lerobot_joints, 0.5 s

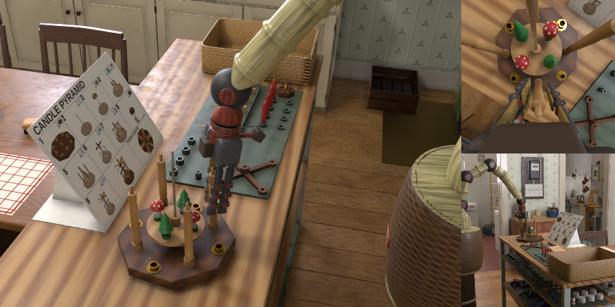R joints -9 15 38 90 7 31 -32, 606 109 110, 11 8 -99, 58 -81 0, 34. Torso joints 310. Base. Camera 365 1044 907, 18 -80 -57, -97 -23 2
{"j1.pos": -9.0, "j2.pos": 15.0, "j3.pos": 37.8, "j4.pos": 89.5, "j5.pos": 6.8, "j6.pos": 30.8, "j7.pos": -32.3, "grip.pos": 26, "t1.pos": 309.9, "forward.pos": 0.0, "left.pos": 0.0, "turn_left.pos": 0.0}

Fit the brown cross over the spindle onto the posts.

{"j1.pos": -8.9, "j2.pos": 10.0, "j3.pos": 34.2, "j4.pos": 90.7, "j5.pos": 5.6, "j6.pos": 38.1, "j7.pos": -31.0, "grip.pos": 26, "t1.pos": 309.9, "forward.pos": -0.1, "left.pos": 0.0, "turn_left.pos": 0.0}
